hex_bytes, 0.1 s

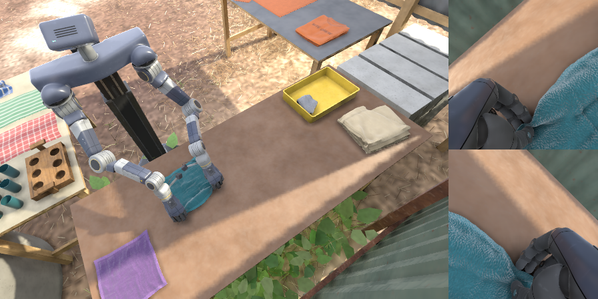R -320 1145 366, 0 100 0, 61 0 -79, 18, tips 16 34 122, 21 66 124, 4 70 124, -13 67 122, -28 69 110. L -162 1144 505, 1 100 -2, -58 3 81, 0, tips 16 -42 122, 21 -57 125, 4 -56 124, -13 -52 122, -27 -54 109. Base. Camera 1959, -8 84 54, 100 9 0

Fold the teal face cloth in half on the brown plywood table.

7FC7F27FD800800800E138008008008007EA8018007EB8018007F38008017ED800800800800800800800FFF800800800800800800800800800800800800800800800800800800
